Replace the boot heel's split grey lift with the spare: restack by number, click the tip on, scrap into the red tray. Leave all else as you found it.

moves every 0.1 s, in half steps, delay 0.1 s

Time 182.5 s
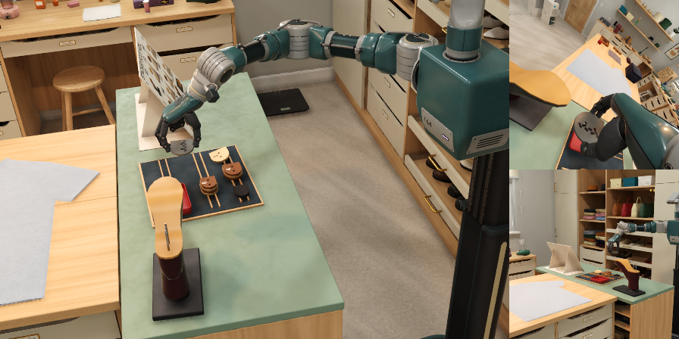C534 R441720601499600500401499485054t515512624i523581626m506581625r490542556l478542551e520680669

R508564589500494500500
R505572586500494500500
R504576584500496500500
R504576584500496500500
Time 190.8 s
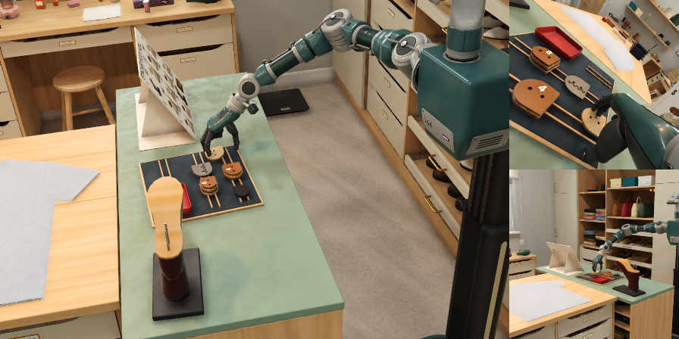C534 R456778686499600499404499472072t515502624i523591625m506587626r490540566l479539560e552689696

R480506503
R491512501e483512487
R500512500m500501500e488506491
R509506499
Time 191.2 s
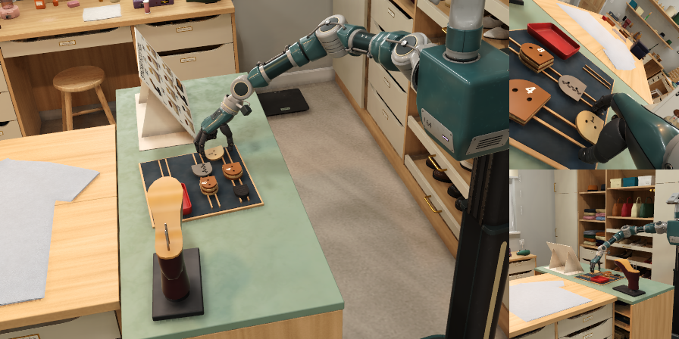C534 R453780687499600499404499472072t515502624i523590625m507589625r490540566l479539560e548691694

R514504501
R517502501m500501500
R517500501
R520500502
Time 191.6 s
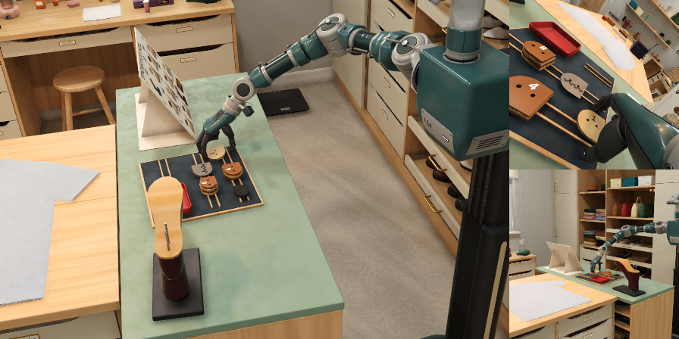C534 R456780687499600500404499472072t515503624i523591625m506591625r490540566l479539560e550690695

R518500503
R517498501
R516496500
R517496501t501499500
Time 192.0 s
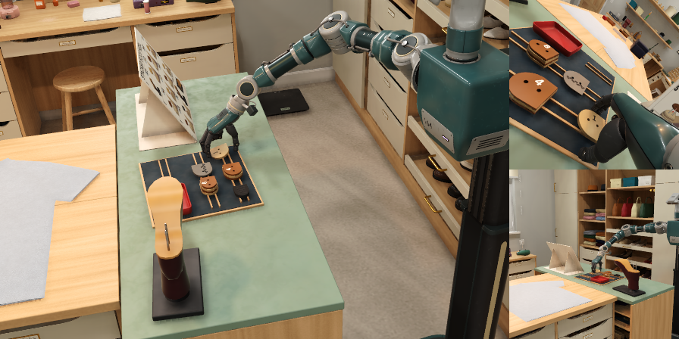C534 R458780688500600500404499472073t515503625i523591625m506591625r490540566l479539560e551689696

R517494501
R508494498
R500496496
R494496494t499500500
